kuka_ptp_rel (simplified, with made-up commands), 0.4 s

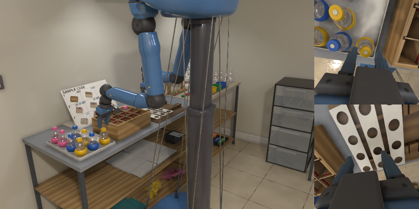R joints 10 12 87 0 -99 0, 504 -292 151, 0 0 -100, -17 -98 0, 68. L joints 7 -14 113 2 -83 -8, 400 249 141, 26 -1 -97, -1 -100 1, 44. Torso joints 845. Base. Camera -754 1197 740, 58 -75 -32, -79 -61 -3

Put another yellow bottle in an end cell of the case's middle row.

R: PTP_REL {A1 -0.01, A2 -0.19, A3 0.39, A4 -0.01, A5 -0.12, A6 0.01}
L: PTP_REL {A1 0.11, A2 -0.18, A3 0.15, A4 0.05, A5 0.09, A6 -0.11}
